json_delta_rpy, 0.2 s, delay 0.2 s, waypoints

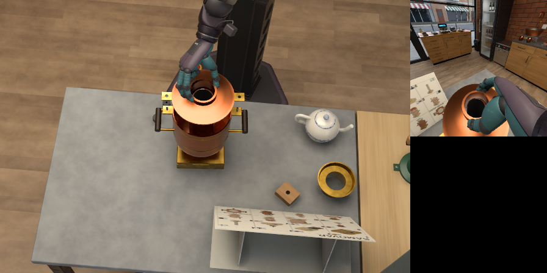R 482 93 1144, 33 47 -82, 82 -57 1, 66, tips 13 7 124, 23 88 125, 7 89 125, -11 43 56, -22 42 51. Base. Camera 1236 417 2571, -40 -16 -90, -44 90 3

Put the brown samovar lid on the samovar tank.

{"arm": {"position": {"x": 1.4, "y": 0.6, "z": -6.1}, "grip": 0.54, "thumb": {"thumb_x": 4.0, "thumb_y": 39.2, "thumb_z": -8.1}, "index": {"index_x": -1.5, "index_y": -21.8, "index_z": -2.0}, "middle": {"middle_x": -0.2, "middle_y": -19.6, "middle_z": -3.1}, "ring": {"ring_x": 0.7, "ring_y": -0.5, "ring_z": 0.5}, "little": {"little_x": 0.4, "little_y": 0.0, "little_z": 0.0}}, "base": {"forward": 0.2, "left": 0.0, "turn_left": 0.0}}
